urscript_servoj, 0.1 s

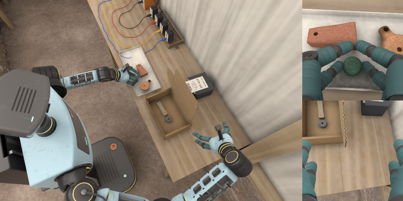R joints 64 41 -39 70 94 -89 25, 599 -218 249, 17 64 -75, 99 -12 12, 112, tips 19 -66 131, 19 66 131, -19 66 131, -19 -66 131. L joints -25 27 2 126 11 -47 109, 464 297 34, 78 -1 -62, -1 -100 0, 2, tips 19 11 128, 19 -7 126, -19 -21 130, -19 21 130. Torso joints 701. Base. Camera 283 -329 1101, 16 38 -91, 90 -43 -1
servoj([1.1119, 0.7230, -0.6726, 1.2279, 1.6424, -1.5551, 0.4304]) # right
rq_move(0) # right
set_thumb([0.019, -0.066, 0.131]) # right
set_index([0.019, 0.066, 0.131]) # right
set_middle([-0.019, 0.066, 0.131]) # right
set_ring([-0.019, -0.066, 0.131]) # right
servoj([-0.4443, 0.4770, 0.0278, 2.1928, 0.1846, -0.8258, 1.9054]) # left
rq_move(251) # left
set_thumb([0.019, 0.011, 0.128]) # left
set_index([0.019, -0.007, 0.126]) # left
set_middle([-0.019, -0.021, 0.130]) # left
set_ring([-0.019, 0.021, 0.130]) # left
set_torso([0.701])
set_base([0.000, 0.000, 0.0000])

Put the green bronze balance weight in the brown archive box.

rq_move(254) # left
set_thumb([0.019, 0.010, 0.127]) # left
set_index([0.019, -0.004, 0.125]) # left
set_middle([-0.019, -0.004, 0.124]) # left
set_ring([-0.019, 0.004, 0.124]) # left
